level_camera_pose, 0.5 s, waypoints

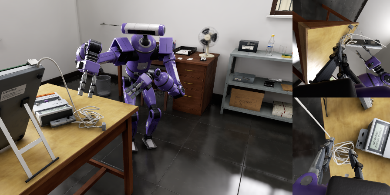R -326 422 1028, -21 87 -45, -64 22 73, 56. L -97 519 1250, -64 38 -67, 29 -68 -67, 0. Camera 1376, 0 40 92, 100 -1 0
R418605507479587455436522573056 L476630562436538433529432433000

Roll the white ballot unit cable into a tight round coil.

R417609507483590460488538592056
